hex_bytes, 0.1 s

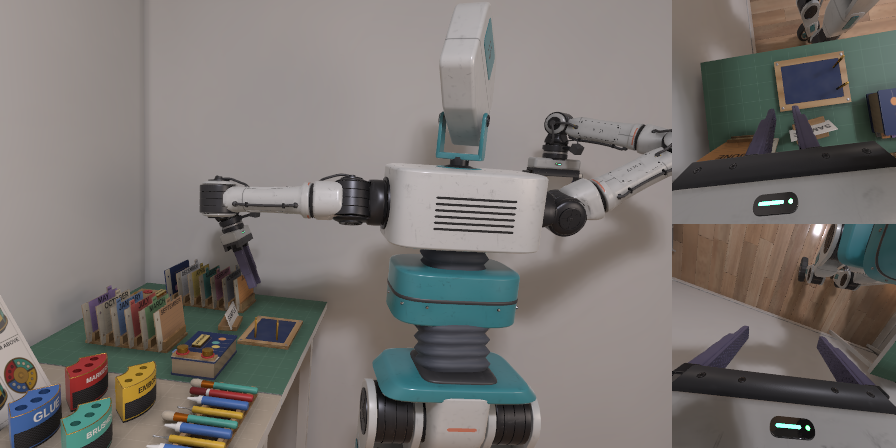R 601 186 1358, 0 100 0, -100 0 -7, 128. L -217 441 1414, 39 92 -5, -14 0 -99, 31. Base. Camera 561, 1 17 98, 100 -6 0

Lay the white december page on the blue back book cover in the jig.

8008008008008008000007737797AA7EF71480DC19800800800
